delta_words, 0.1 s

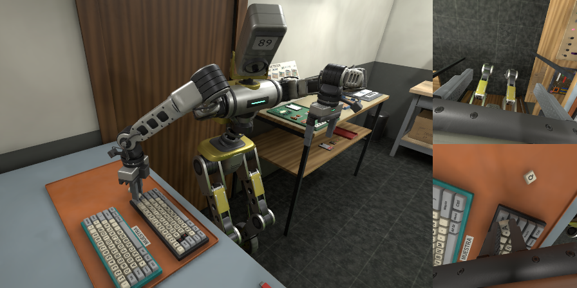R -240 564 677, 0 100 0, 23 0 97, 17. L 358 376 768, 0 100 0, -82 0 -57, 110. Base. Camera 619, 2 47 88, 100 -4 0

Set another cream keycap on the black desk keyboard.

R right 51 near 44 cw 10 close 6 L right 0 tipaway 0 B500500500
